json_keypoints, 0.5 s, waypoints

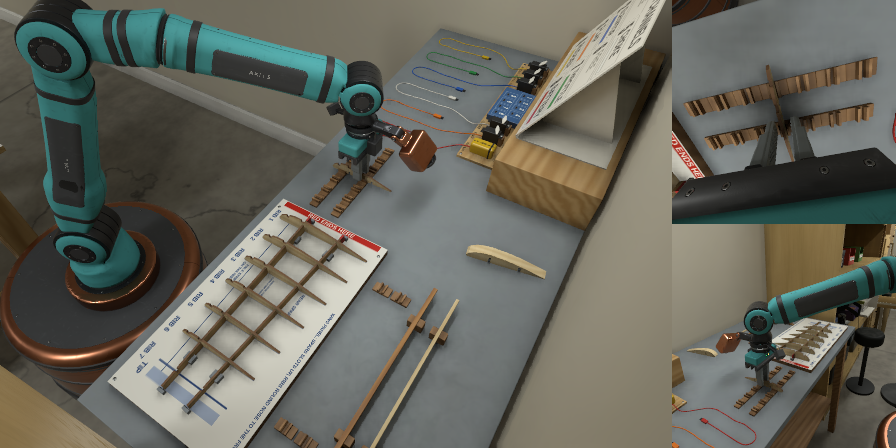R 772 182 28, 0 0 -100, 32 95 0, 20. Camera 953 -602 823, -19 60 -77, 97 26 -4
{"arm": {"points": [772.7, 182.1, 148.2, 766.0, 162.9, 28.3, 778.9, 200.6, 28.1]}}

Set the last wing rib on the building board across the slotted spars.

{"arm": {"points": [772.9, 180.4, 147.2, 766.2, 161.4, 27.3, 779.0, 199.1, 27.2]}}
